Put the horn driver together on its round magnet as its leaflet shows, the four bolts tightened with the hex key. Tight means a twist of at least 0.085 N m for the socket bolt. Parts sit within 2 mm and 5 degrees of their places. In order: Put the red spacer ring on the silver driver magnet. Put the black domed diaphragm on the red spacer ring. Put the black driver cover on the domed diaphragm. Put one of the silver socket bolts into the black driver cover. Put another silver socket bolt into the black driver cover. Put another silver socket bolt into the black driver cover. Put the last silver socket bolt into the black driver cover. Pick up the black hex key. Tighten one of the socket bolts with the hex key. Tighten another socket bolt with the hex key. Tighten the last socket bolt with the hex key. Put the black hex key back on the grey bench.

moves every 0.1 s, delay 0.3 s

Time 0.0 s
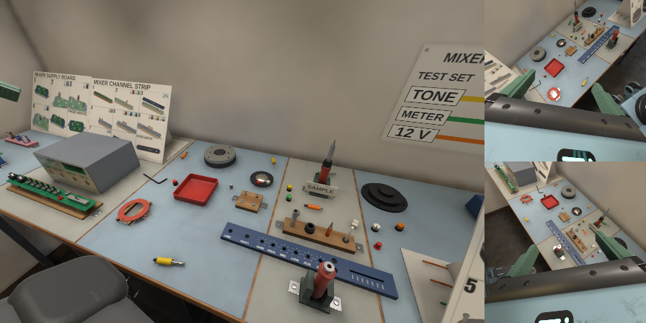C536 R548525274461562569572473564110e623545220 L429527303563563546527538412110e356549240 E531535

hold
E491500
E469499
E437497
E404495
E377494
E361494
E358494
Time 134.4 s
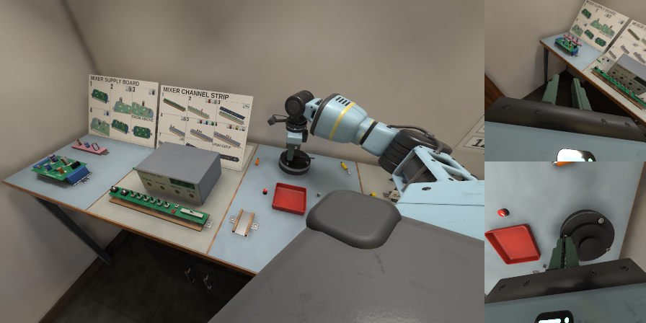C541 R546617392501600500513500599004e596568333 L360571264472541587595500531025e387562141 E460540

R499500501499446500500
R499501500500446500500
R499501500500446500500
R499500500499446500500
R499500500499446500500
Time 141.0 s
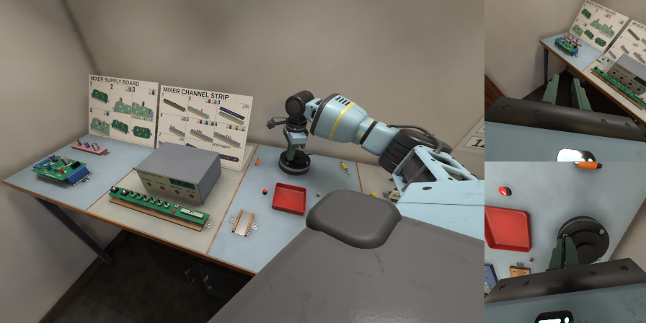C541 R546617392500600500481500598004e596568333 L359571264472541587595500531025e387562141 E460540

R499500501499447500500
R499500501499447500500
R499500500499446500500
R499500499500446500500e502495501
R499500499500446500500
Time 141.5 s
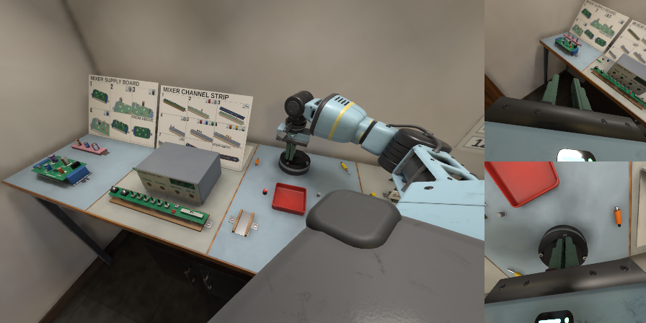C541 R545617393500600500407500536004e596567333 L359572264472541587595500531025e387562141 E460540

R499500500499447500500
R499500500499447500500
R499500499499446500500
R500500499500446500500
R500500499500446500500
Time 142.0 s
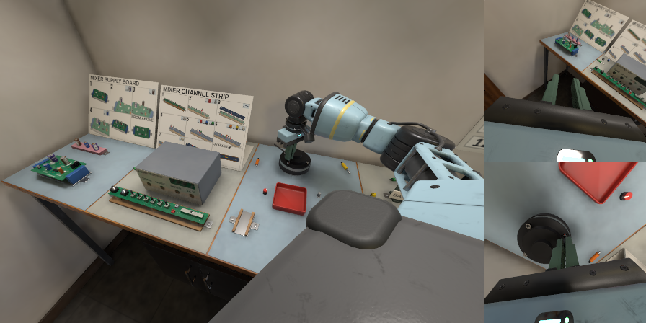C541 R545617392500600500420500440004e596566333 L360571264472541587595500531025e387562141 E460540

R500500499499446500500
R500500499499446500500
R500500499500447500500e502495500
R501500499500446500500
R501500499500447500500
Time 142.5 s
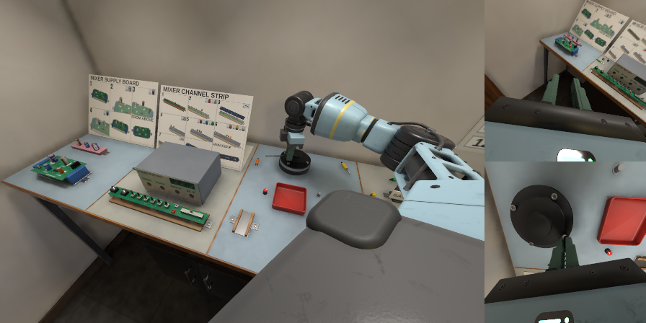C541 R545617392499600500510500401004e596566333 L360571264472541587595500531025e387562141 E460540

R501501499499447500500
R501500500499446499500
R501500500500450500500
R501502500500469500500
R501504500500489500500
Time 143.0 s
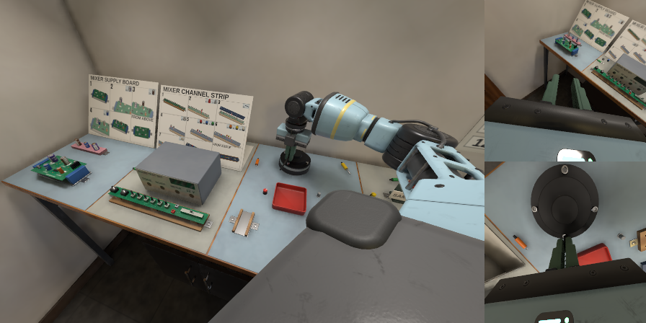C541 R545617391500600499590500456004e597564333 L360571264472541587595500531025e387562141 E460540

hold
hold
R500500500
hold
R500500500500504500500
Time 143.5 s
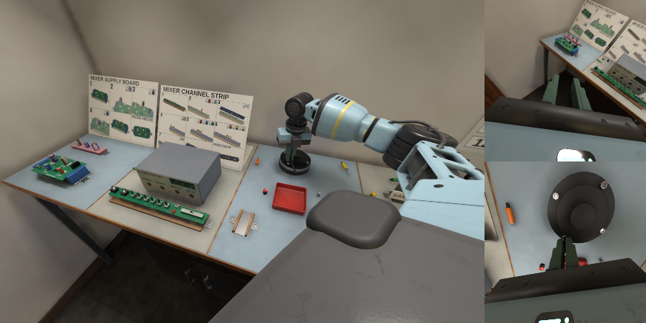C541 R545618391500600500600500503004e597565333 L360571264472541587595500531025e387562141 E460540

R499500500500522500500
R499500500500542500500
R499500500500552500500e500498500
R499500500501553500500
R499500500501553500500
R499500501500554500500
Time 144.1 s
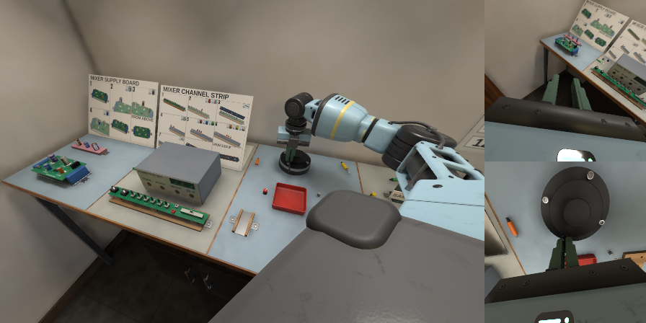C541 R545618391500600499595500470004e597565333 L360571264472541587595500531025e387562141 E460540

R499500501500554500500
R500500501501554500500
R500500501501553500500
R500500501500554501500
R500500501500554501500
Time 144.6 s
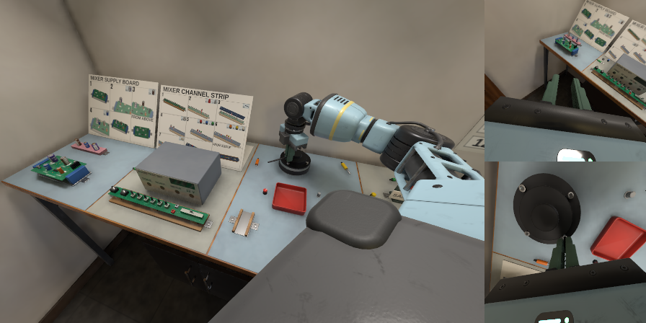C541 R545618392500600499525500403004e596566333 L360571264472541587595500531025e387562141 E460540

R500500501501553500500e501499499
R501500500501553500500
R501500500501554500500
R501500500500554500500
R501500500500554500500
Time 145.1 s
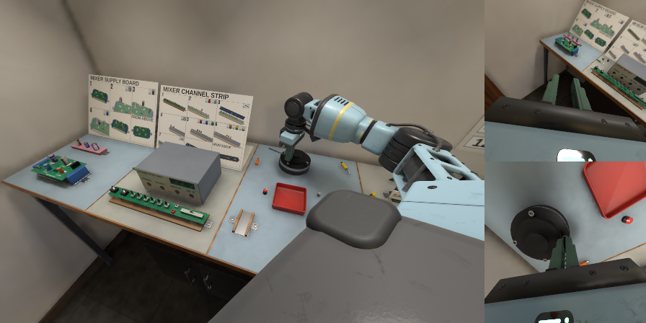C541 R545619392499600500431500428004e596566333 L360571264472541587595500531025e387562141 E460540

R501500500501554500500
R501500499501554500500e501499500
R501500499501554501500
R501500499500553501500
R501500499500553500500
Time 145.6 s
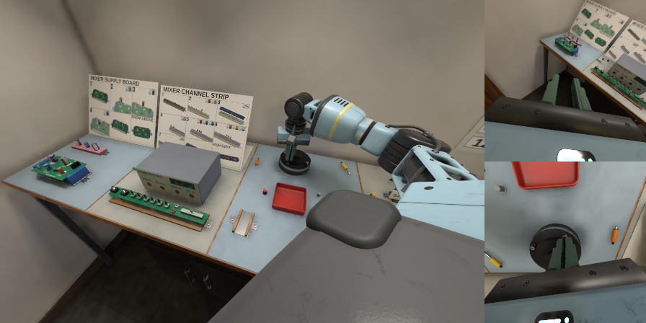C541 R545619393500600501402500521004e596568333 L360571264472541587595500531025e387562141 E460540

R500500499500554500500
R500500499501554500500
R500500499501554500500e501499500
R500500499501554500500
R500500499501550500500
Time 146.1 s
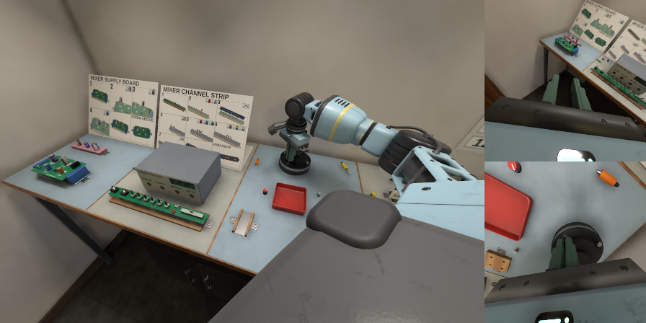C541 R546619392500600500467500595004e596568333 L360571264472541587595500531025e387562141 E460540

R500500499500531500500
hold
hold
R500500500500500500500
hold
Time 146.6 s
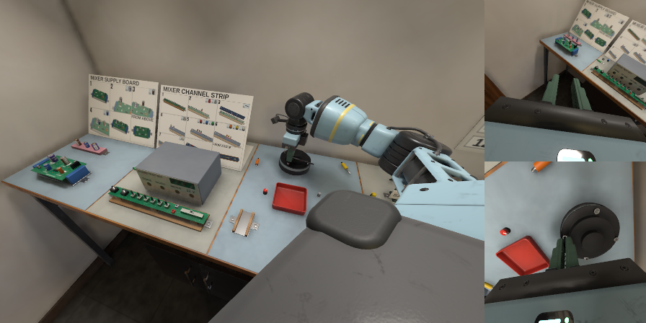C541 R546619391501600500552500585004e596569333 L360571264472541587595500531025e387562141 E460540

R500497500
R500495500500496500500
R500495500500478500500
R500498501499458500500
R500500501499448500500
R500501501499446500500
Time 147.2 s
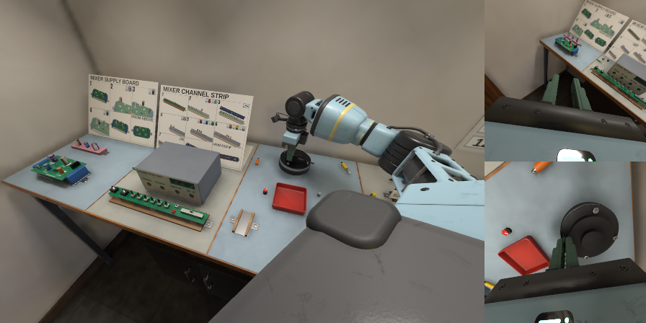C541 R546617391500600500547500588004e596569333 L360571264472541587595500531025e387562141 E460540

R500500501500447500500
R500500501500447500500e502494500
R499500501499446500500
R499500501499446500500
R499501500499446500500
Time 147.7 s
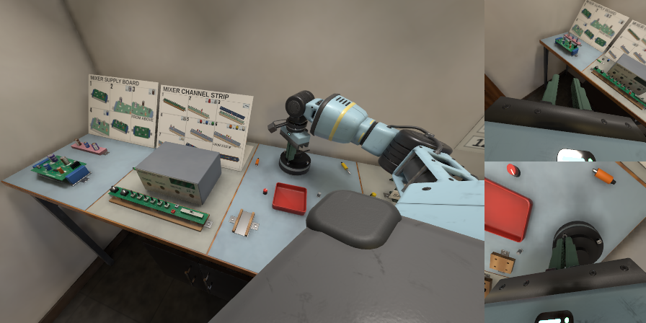C541 R546617392500600501453500588004e596568333 L360571264472541587595500531025e387562141 E460540

R499500500500447500500
R499500500500447500500
R499500500500446499500
R499500500499446499500
R499500499499446500500
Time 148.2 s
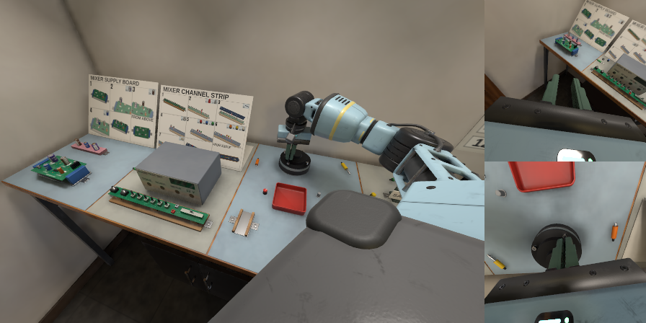C541 R545617392499600501400499507004e596567333 L360571264472541587595500531025e387562141 E460540

R499500499499446500500
R499500499500447500500e501494501
R499500499500446500500
R500499499499447500500
R501500499499446500500
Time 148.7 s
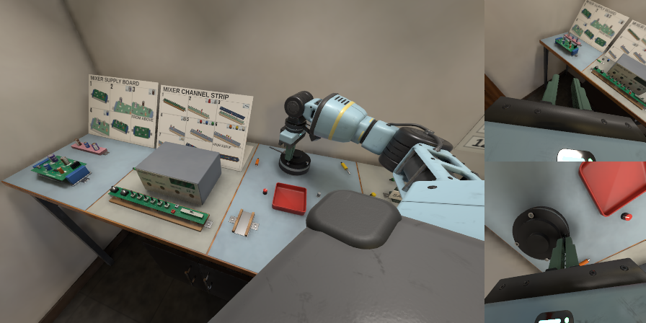C541 R545618392500600500443500418004e596567333 L360571264472541587595500531025e387562141 E460540

R500500499499446500500
R500500499500447500500
R500501499500447500500
R502501499500446500500
R501500499499446500500
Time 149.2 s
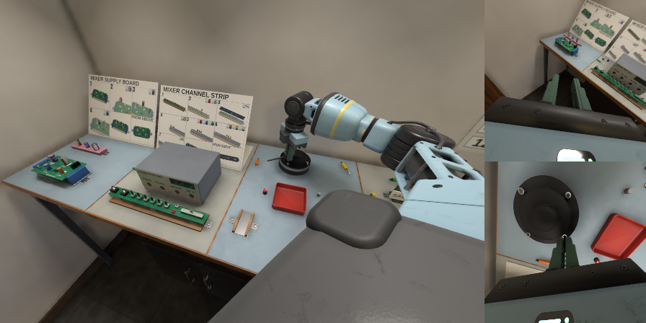C541 R544618392499600499539500408004e596565333 L360571264472541587595500531025e387562141 E460540

R501500500499446499500
R501500500500450500500
R501502500500469500500
R500504500
hold
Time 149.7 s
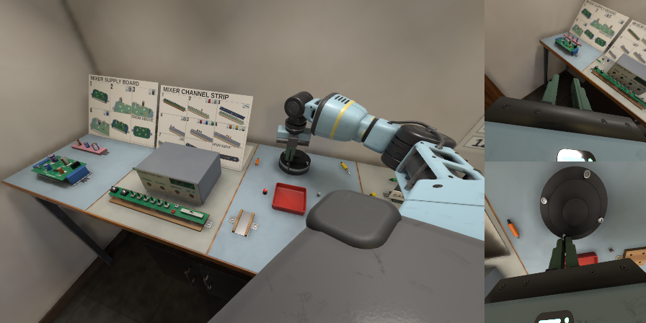C541 R545618391500600499599500485004e596565333 L360571264472541587595500531025e387562141 E460540

R500501500500500500500
hold
hold
R500500500500522500500e500497501
R499500500500545500500
R499500500500553500500
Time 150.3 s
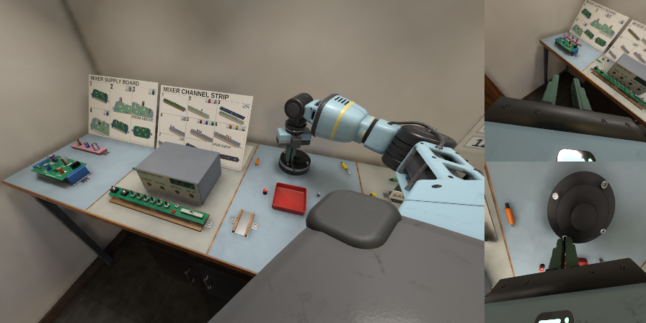C541 R545619391500600500600500503004e597565333 L360571264472541587595500531025e387562141 E460540

R499500500501553500500
R499500500501553500500
R499500500500554500500
R499500501500554500500
R500500501500554500500
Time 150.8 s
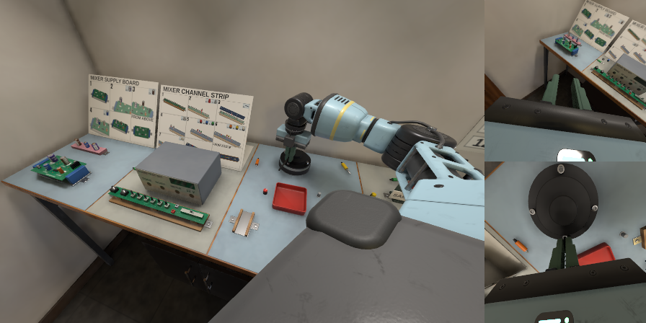C541 R545619391500600500576500435004e597565333 L360571264472541587595500531025e387562141 E460540

R500500501501553501500e501498500
R500500501501553500500
R500500501501553500500
R501500501501554500500
R501500500501554500500
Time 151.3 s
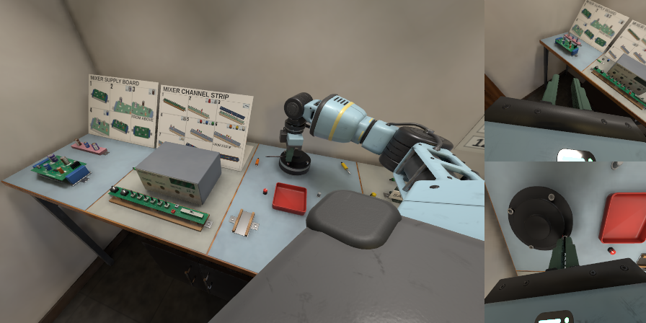C541 R545619392499600500484500401004e596566333 L360571264472541587595500531025e387562141 E460540

R501500500500554501500
R501500500500553501500
R501500500500554500500e500499500
R501500500501554500500
R501500499501553500500
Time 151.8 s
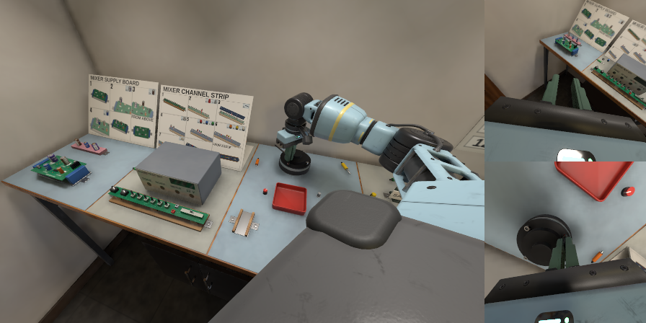C541 R545619392499600501408500461004e596567333 L360571264472541587595500531025e387562141 E460540

R501500499500553500500
R501500499500554500500
R501500499501554500500
R500500499501554500500
R500500499500554500500e500499500
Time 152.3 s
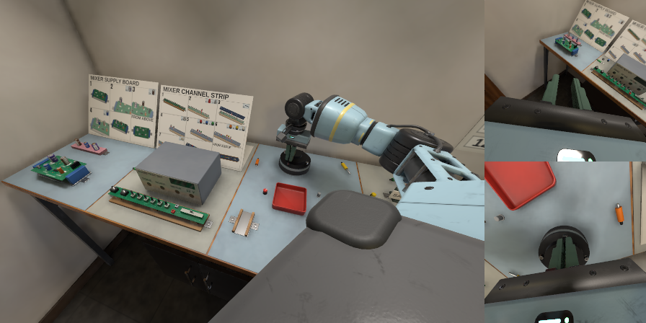C541 R546619392500600501419500558004e596567333 L360571264472541587595500531025e387562141 E460540

R500500499500554500500
R500500499501553500500
R500500499501549500500
R500500499501531500500
hold
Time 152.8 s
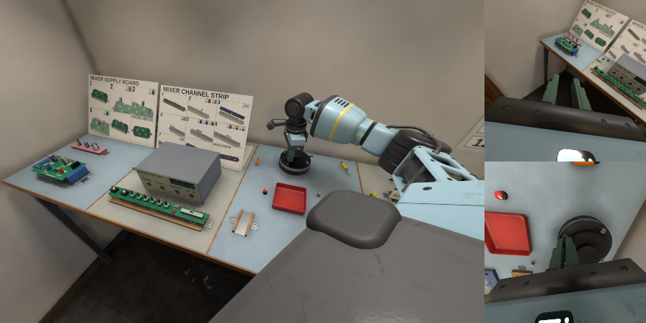C541 R546619392501600500508500600004e596568333 L360571264472541587595500531025e387562141 E460540

R500500500500502500500
hold
hold
R500497500
R500494500500496500500
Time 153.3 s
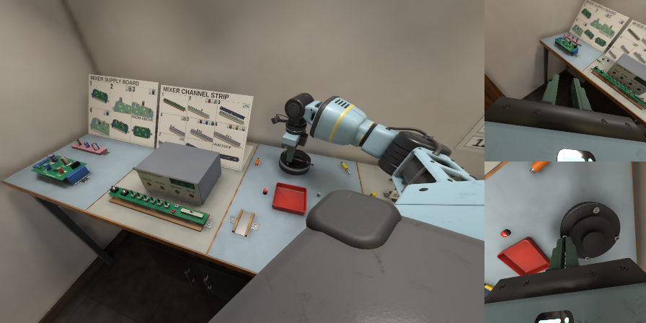C541 R546619391501600500553500585004e596569333 L360571264472541587595500531025e387562141 E460540

R500495500500477500500
R500498501499457500500
R500500501499448500500
R500501501499447500500
R500501501499447500500e501495500
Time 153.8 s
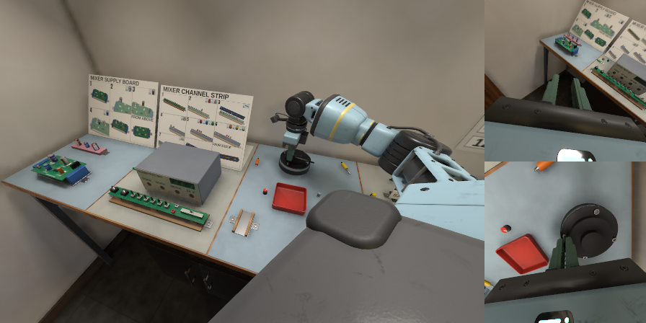C541 R546617392501600500540500592004e596568333 L360571264472541587595500531025e387562141 E460540

R500500501499446500500
R499499501500446500500
R499501501500446500500
R499500501499447500500
R499500500499447500500
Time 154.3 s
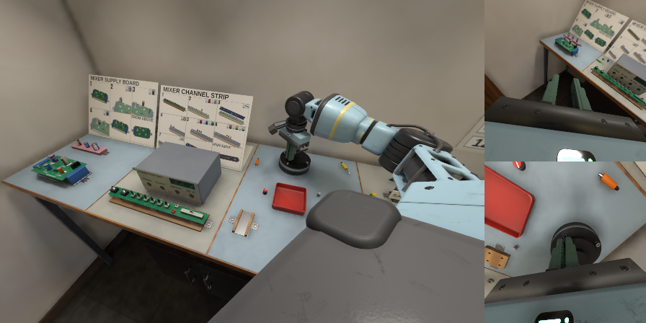C541 R546618392500600500453500588004e596567333 L360571264472541587595500531025e387562141 E460540

R499500500500446500500
R499500500500446499500
R499500499499447499500
R498500499499446500500
R499500500499446500500e501496500
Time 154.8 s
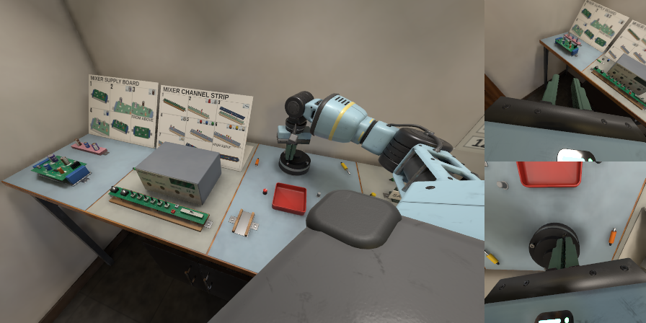C541 R545618393499600501400499496004e596567333 L360571264472541587595500531025e387562141 E460540

R500500499500446500500
R500500499499446500500
R500501498499446500500
R500500499499446500500
R500500499500447500500
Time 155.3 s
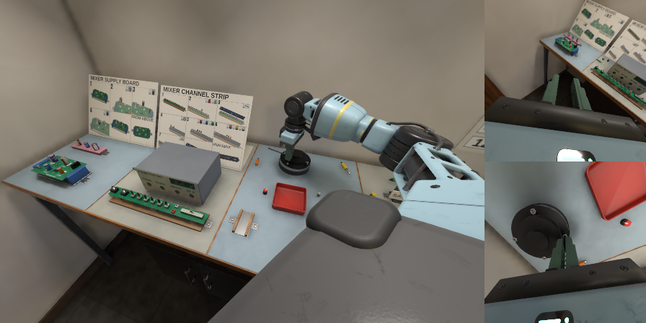C541 R545618392499600500451500413004e596566333 L360571264472541587595500531025e387562141 E460540

R500500499500446500500
R501500499500446500500
R501500499499447500500e501496500
R501500499499447499500
R501500500500447500500
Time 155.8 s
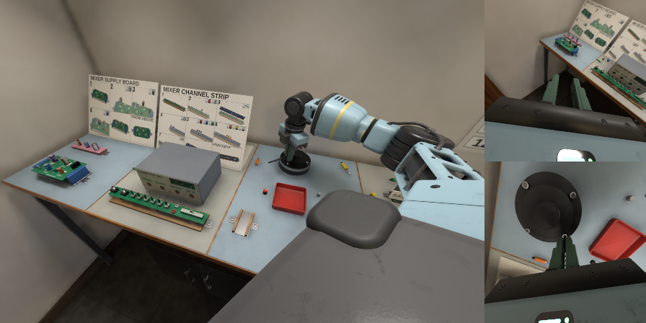C541 R544618392499600500540500408004e596566333 L360571264472541587595500531025e387562141 E460540

R501501500500450500500
R501502500500468500500
R500504500
hold
R500501500499500500500
